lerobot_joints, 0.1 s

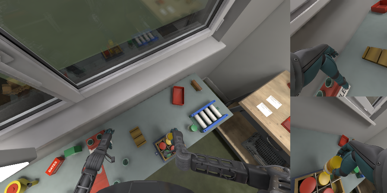R joints 2 58 -79 130 -26 -77 102, 219 -191 985, 0 1 -100, 98 -20 0, 44, tips 15 15 124, 24 74 125, 6 74 125, -10 43 56. L joints -57 12 -4 125 -9 -32 20, 202 241 953, 0 0 -100, -100 0 0, 96, tips 15 12 123, 21 -106 124, 4 -106 125, -13 -107 122. Torso joints 635. Base. Head 0 69. Camera 216 0 1773, 36 0 -93, 0 -100 0
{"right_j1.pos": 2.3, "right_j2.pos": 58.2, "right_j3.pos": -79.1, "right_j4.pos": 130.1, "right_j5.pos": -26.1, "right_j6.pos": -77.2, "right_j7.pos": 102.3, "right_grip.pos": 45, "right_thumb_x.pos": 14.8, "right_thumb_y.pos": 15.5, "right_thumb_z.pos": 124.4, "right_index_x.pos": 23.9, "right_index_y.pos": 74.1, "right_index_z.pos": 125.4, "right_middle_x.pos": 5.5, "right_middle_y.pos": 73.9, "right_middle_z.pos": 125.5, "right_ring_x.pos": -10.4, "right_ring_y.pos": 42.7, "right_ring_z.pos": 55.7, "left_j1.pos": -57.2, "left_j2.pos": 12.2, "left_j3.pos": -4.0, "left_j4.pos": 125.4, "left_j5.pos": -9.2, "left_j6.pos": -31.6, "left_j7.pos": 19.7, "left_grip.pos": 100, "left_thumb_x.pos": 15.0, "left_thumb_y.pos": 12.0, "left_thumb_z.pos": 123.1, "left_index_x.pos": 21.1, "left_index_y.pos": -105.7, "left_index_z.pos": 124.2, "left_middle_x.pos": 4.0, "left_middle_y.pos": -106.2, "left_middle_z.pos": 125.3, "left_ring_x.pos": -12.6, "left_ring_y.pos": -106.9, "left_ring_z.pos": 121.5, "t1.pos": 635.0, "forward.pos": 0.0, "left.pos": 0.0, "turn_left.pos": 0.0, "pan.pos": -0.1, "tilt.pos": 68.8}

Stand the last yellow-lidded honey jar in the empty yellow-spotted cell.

{"right_j1.pos": -1.5, "right_j2.pos": 67.0, "right_j3.pos": -80.2, "right_j4.pos": 132.2, "right_j5.pos": -29.9, "right_j6.pos": -73.5, "right_j7.pos": 109.5, "right_grip.pos": 30, "right_thumb_x.pos": 17.3, "right_thumb_y.pos": 50.5, "right_thumb_z.pos": 114.4, "right_index_x.pos": 21.9, "right_index_y.pos": 55.5, "right_index_z.pos": 120.5, "right_middle_x.pos": 5.3, "right_middle_y.pos": 55.4, "right_middle_z.pos": 119.2, "right_ring_x.pos": -10.4, "right_ring_y.pos": 42.7, "right_ring_z.pos": 55.6, "left_j1.pos": -57.2, "left_j2.pos": 12.1, "left_j3.pos": -4.0, "left_j4.pos": 125.4, "left_j5.pos": -9.3, "left_j6.pos": -31.7, "left_j7.pos": 19.7, "left_grip.pos": 100, "left_thumb_x.pos": 15.0, "left_thumb_y.pos": 12.0, "left_thumb_z.pos": 123.1, "left_index_x.pos": 21.1, "left_index_y.pos": -105.6, "left_index_z.pos": 124.2, "left_middle_x.pos": 4.0, "left_middle_y.pos": -106.2, "left_middle_z.pos": 125.3, "left_ring_x.pos": -12.6, "left_ring_y.pos": -106.9, "left_ring_z.pos": 121.5, "t1.pos": 635.3, "forward.pos": 0.0, "left.pos": 0.0, "turn_left.pos": 0.0, "pan.pos": 0.0, "tilt.pos": 68.8}
